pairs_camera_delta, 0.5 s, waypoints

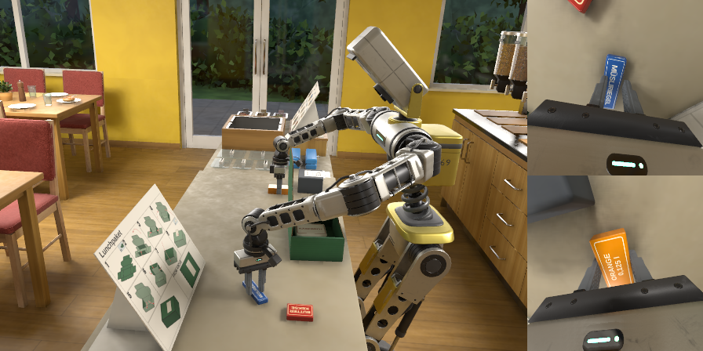R 70 61 2013, -3 94 34, -9 34 -94, 47. L -24 318 1272, -2 94 35, -91 13 -39, 27. Base. Camera 762, 3 -94 -34

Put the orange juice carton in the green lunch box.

R: position x=+2 y=-37 z=-19 rotation rx=+0.1 ry=-0.2 rz=-0.1 grip=-7 | L: position x=+1 y=-24 z=-13 rotation rx=-0.4 ry=-0.3 rz=+0.7 grip=+40 | base forward=+0 left=+0 turn_left=+0.0
